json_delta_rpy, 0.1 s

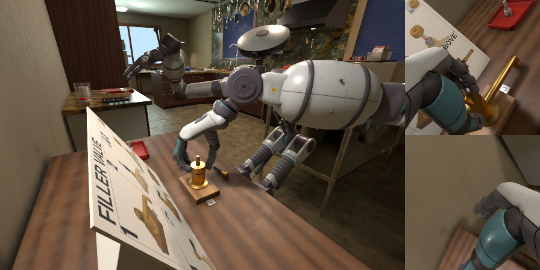R 751 -230 333, 62 69 -36, 54 -72 -44, 119, tips 21 -14 152, 30 130 154, 6 130 155. L 692 341 90, -1 1 -100, -89 46 1, 37, tips 21 -29 153, 34 -86 155, 9 -87 155. Camera 886 757 375, -41 -82 -39, -89 45 -1

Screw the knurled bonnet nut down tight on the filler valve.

{"right": {"position": {"x": 0.0, "y": -0.1, "z": 0.0}}, "left": {"position": {"x": 0.0, "y": -0.1, "z": 0.0}, "rotation": {"roll": 0.0, "pitch": -0.1, "yaw": -8.0}, "grip": 0.18, "index": {"index_x": -0.2, "index_y": -1.5, "index_z": 0.2}}}
